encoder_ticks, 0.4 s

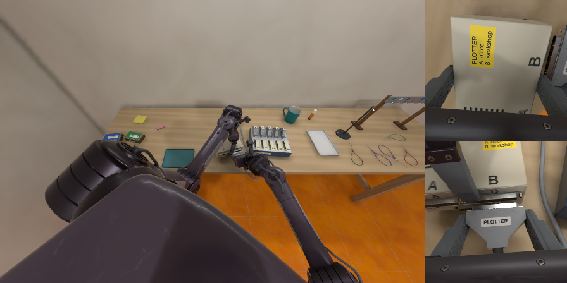R joints 32 -1 -58 69 -25 -36 32, 518 214 68, 39 59 -71, 84 -54 0, 69. L joints 19 4 7 84 5 -103 -46, 543 303 87, 0 0 -100, -55 -83 0, 100. Torso joints 772. Camera 114 52 716, 46 40 -79, 65 -76 0
2407,2038,1388,2832,1766,1639,2413,69,2264,2089,2130,3001,2107,879,1520,100,772

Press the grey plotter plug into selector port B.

2410,2036,1389,2828,1766,1640,2412,59,2265,2090,2129,3004,2107,875,1520,90,773
